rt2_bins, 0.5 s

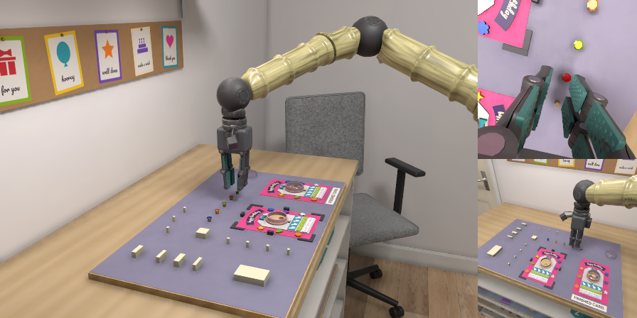R 791 -59 69, -1 0 -100, 100 -2 -1, 24. Camera 395 978 498, 33 -89 -31, -94 -35 -1

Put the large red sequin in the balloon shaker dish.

0 134 125 121 128 128 128 200
